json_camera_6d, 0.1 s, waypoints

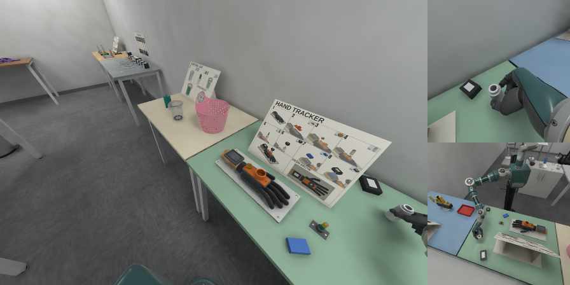R 643 239 486, 7 -2 100, 100 6 -7, 15, tips 15 25 124, 15 67 125, 7 43 69, -10 40 61, -21 40 55. Base. Camera 1346, 0 -75 -66
{"arm": {"position": [0.643, 0.239, 0.486], "rotation": [0.059, -0.998, -0.022, 0.996, 0.060, -0.070], "gripper": 0.015, "thumb": [0.015, 0.025, 0.124], "index": [0.015, 0.067, 0.125], "middle": [0.007, 0.043, 0.069], "ring": [-0.010, 0.040, 0.061], "little": [-0.021, 0.040, 0.055]}, "base": [0.000, 0.000, 0.000]}

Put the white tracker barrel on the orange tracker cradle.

{"arm": {"position": [0.523, 0.193, 0.433], "rotation": [-0.007, -1.000, -0.017, 1.000, -0.007, 0.009], "gripper": 0.000, "thumb": [0.017, 0.045, 0.118], "index": [0.018, 0.048, 0.119], "middle": [0.007, 0.044, 0.064], "ring": [-0.010, 0.041, 0.057], "little": [-0.021, 0.041, 0.052]}, "base": [0.000, 0.000, -0.001]}
